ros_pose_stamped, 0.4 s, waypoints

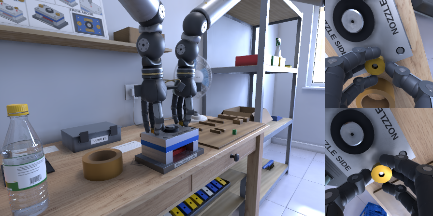R 507 -9 875, 4 2 -100, 87 -50 3, 27, tips 0 -19 145, 23 10 144, 0 26 147, -23 11 144. L 508 124 875, 5 -9 -99, -86 50 -9, 26, tips 0 17 143, 23 -6 142, 0 -27 147, -23 -7 142. Base. Camera 116 492 1017, 69 -70 -15, -71 -70 -2
right_pose: {position: {x: 0.5072, y: -0.0091, z: 0.8753}, orientation: {x: 0.865, y: 0.501, z: 0.023, w: 0.005}}
right_gripper: {position: 0.0270}
right_thumb: {thumb_x: 0.0000, thumb_y: -0.0188, thumb_z: 0.1447}
right_index: {index_x: 0.0230, index_y: 0.0100, index_z: 0.1438}
right_middle: {middle_x: 0.0000, middle_y: 0.0259, middle_z: 0.1472}
right_ring: {ring_x: -0.0230, ring_y: 0.0107, ring_z: 0.1438}
left_pose: {position: {x: 0.5080, y: 0.1245, z: 0.8747}, orientation: {x: -0.498, y: 0.866, z: -0.052, w: 0.000}}
left_gripper: {position: 0.0264}
left_thumb: {thumb_x: 0.0000, thumb_y: 0.0171, thumb_z: 0.1431}
left_index: {index_x: 0.0230, index_y: -0.0064, index_z: 0.1423}
left_middle: {middle_x: 0.0000, middle_y: -0.0270, middle_z: 0.1470}
left_ring: {ring_x: -0.0230, ring_y: -0.0072, ring_z: 0.1421}
base: {forward: 0.0000, left: 0.0000, turn_left: 0.000}

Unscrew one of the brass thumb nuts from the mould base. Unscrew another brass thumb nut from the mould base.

right_pose: {position: {x: 0.5072, y: -0.0094, z: 0.8754}, orientation: {x: 0.866, y: 0.500, z: 0.023, w: 0.004}}
right_gripper: {position: 0.0398}
right_thumb: {thumb_x: 0.0000, thumb_y: -0.0274, thumb_z: 0.1447}
right_index: {index_x: 0.0230, index_y: 0.0249, index_z: 0.1457}
right_middle: {middle_x: 0.0000, middle_y: 0.0292, middle_z: 0.1464}
right_ring: {ring_x: -0.0230, ring_y: 0.0237, ring_z: 0.1458}
left_pose: {position: {x: 0.5084, y: 0.1244, z: 0.8745}, orientation: {x: -0.497, y: 0.866, z: -0.053, w: 0.000}}
left_gripper: {position: 0.0395}
left_thumb: {thumb_x: 0.0000, thumb_y: 0.0281, thumb_z: 0.1441}
left_index: {index_x: 0.0230, index_y: -0.0246, index_z: 0.1462}
left_middle: {middle_x: 0.0000, middle_y: -0.0291, middle_z: 0.1461}
left_ring: {ring_x: -0.0230, ring_y: -0.0247, ring_z: 0.1460}
base: {forward: 0.0002, left: 0.0000, turn_left: 0.000}
